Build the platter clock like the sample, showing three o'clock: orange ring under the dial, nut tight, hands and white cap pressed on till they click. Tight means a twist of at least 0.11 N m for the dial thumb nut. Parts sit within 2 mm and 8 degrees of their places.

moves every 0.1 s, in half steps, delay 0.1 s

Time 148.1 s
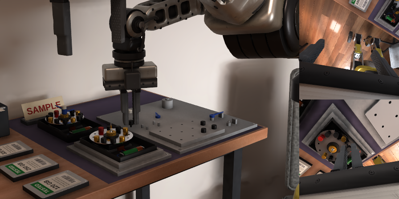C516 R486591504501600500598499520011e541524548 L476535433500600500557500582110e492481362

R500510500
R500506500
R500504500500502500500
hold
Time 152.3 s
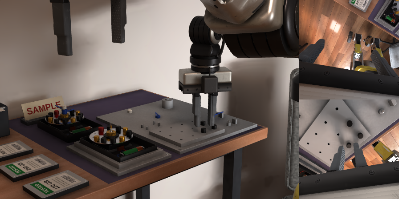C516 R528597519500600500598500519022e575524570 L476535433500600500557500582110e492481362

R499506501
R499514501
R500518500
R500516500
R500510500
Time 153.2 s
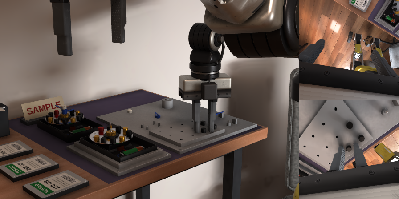C516 R528600519500600500598500519022e575526570 L476535433500600500557500582110e492481362

hold
hold
R500498500
R500490500501500501497
R496478498
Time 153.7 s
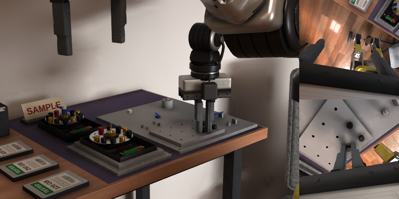C516 R528600519500600500598500519011e575526570 L476535433500600500557500582110e492481362

R471460491500500500500
R442446482
R417450475
R404462470
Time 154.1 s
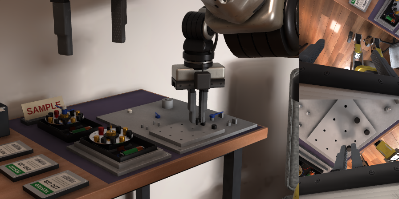C516 R522592517500600500598500519011e570523568 L477535433500600500557500582110e492481362

R397470468e419482454
R397476468
R396484467
R394488468
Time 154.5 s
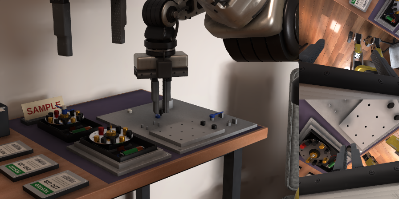C516 R497585509500600500598500519011e548519555 L476535433500600500557500582110e492482362

R396498469
R398506470
R411516475
R428524478
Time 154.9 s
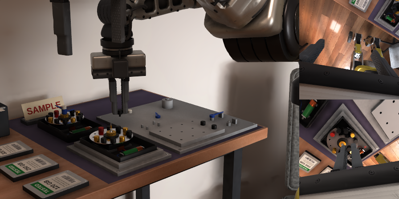C516 R475584502501600500598499519011e534522539 L476535433500600500557500582110e492482362

R451532487
R473536494
R489530499
R496518501
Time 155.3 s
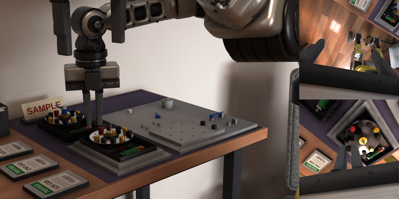C516 R466591499500600500598500519011e530526531 L476535433500600500557500582110e492482362

R499512501
hold
R501502501
hold
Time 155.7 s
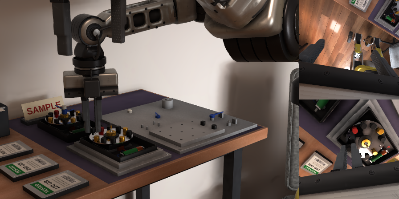C516 R466593500500600500598500519011e530527531 L476535433500600500557500582110e492482362

R500500500
hold
R500502500
R500504500
R501506501
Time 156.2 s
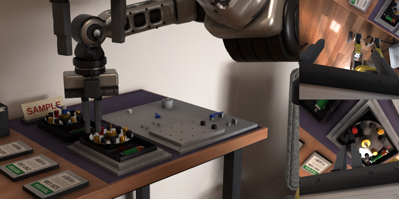C516 R466593500500600500598500519011e530527531 L476535433500600500557500582110e492482362

R501508501
R500508500
R500506500
R500502500
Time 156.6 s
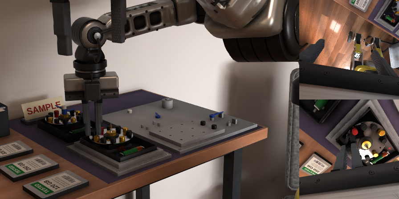C516 R466595500500600500598500519011e530528531 L476535433500600500557500582110e492482362

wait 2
R500502500
R500506500
hold
R500502500500500500506
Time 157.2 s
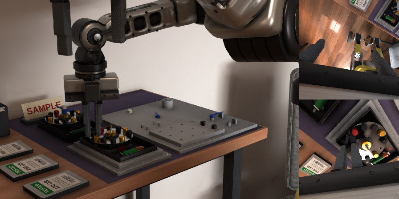C516 R466596500500600500598500519011e530529531 L476535433500600500557500582110e492482362

hold
hold
hold
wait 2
R500492500
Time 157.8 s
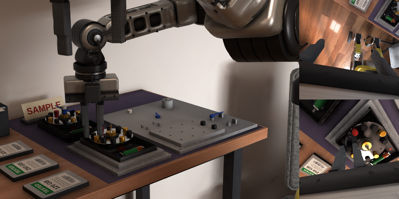C516 R466596500500600500598500519017e530529531 L476535433500600500557500582110e492482362

R503480500
R514456507500504500500
R530438516500508500505
R555442529500510500500
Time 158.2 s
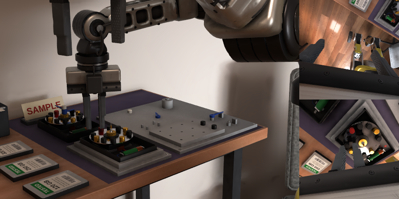C516 R469587501500600500599500516022e532524535 L476535433500600500557500582110e492482362

R576460537500508500500
R587480544499508499500
R591494545499510499500
R591506545499510499500
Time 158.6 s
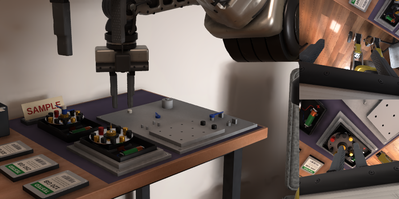C516 R484581509500600500599500510022e542519548 L476535433500600500557500582110e492482362

R591512545500510500500
R591518545501510499500
R591522545500510497500
R589526544499510499500
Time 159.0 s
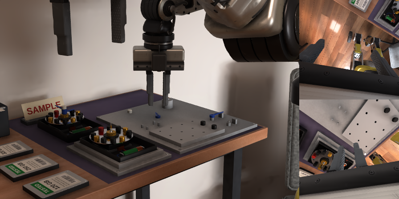C516 R504584519499600500600501503022e558519562 L476535433500600500557500582110e492482362

R587528544499508499500
R581532540499508499500
R573534537501508499500
R556532528501506499500
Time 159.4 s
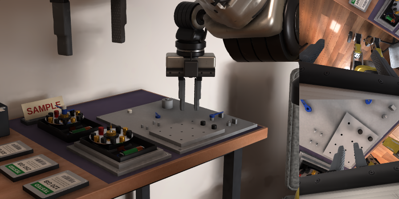C516 R522591528500600499600500496022e577522571 L476535433500600500557500582110e492482362

R537526518500504500500e536504508
R516520510
R504512504500502500500
R500508500
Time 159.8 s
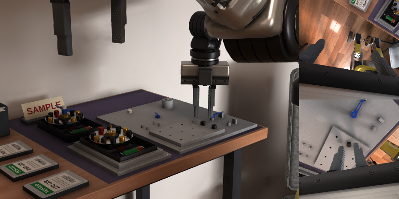C516 R529596531499600500600501493022e586524573 L476535433500600500557500582110e492482362

hold
R500502500
hold
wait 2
R500506500 Le497492500
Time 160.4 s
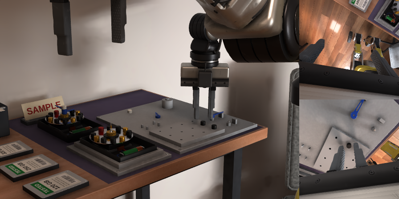C516 R529597531500600500600500493022e586524573 L476535433500600500557500582110e492482362

R500514500
R500518500
R500516500
R500510500
